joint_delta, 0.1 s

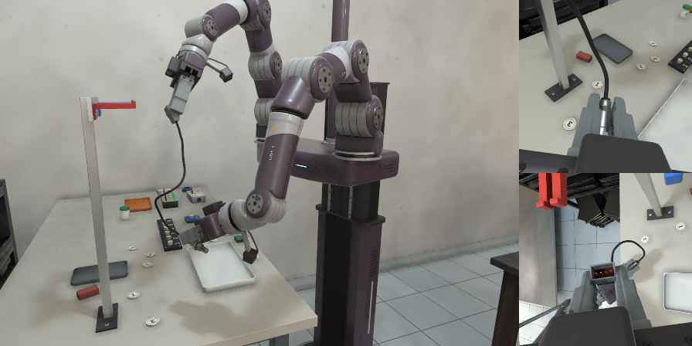R joints -26 19 -5 102 8 30 30, 511 48 484, 47 31 -83, -8 -92 -38, 24. L joints 13 35 59 65 -89 -60 19, 514 98 201, 39 -80 -46, -91 -40 -7, 15. Torso joints 840. Base. Camera 810 797 513, -56 -80 -22, -82 58 0

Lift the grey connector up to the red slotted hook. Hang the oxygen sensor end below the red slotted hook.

R469511483455427526498490 L515497510501536479486485
